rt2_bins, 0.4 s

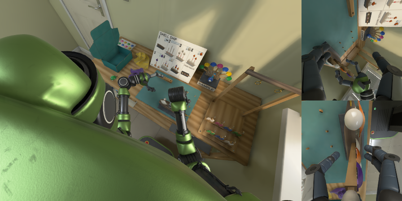R 446 74 912, 0 0 -100, -100 -1 0, 60, tips 0 -39 146, 12 38 147, -12 39 147. L 493 245 961, 56 -60 -57, 59 -20 78, 104, tips 0 61 146, 12 -60 147, -12 -60 146. Base. Camera 84 35 1605, 37 24 -90, 55 -84 0

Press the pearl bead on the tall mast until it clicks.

0 122 128 129 128 128 128 134 128 128 128 128 128 128 128 128 128 128 128 128 128 128 128 43 128 128 128 128 128 128 128 128 128 128 128 128
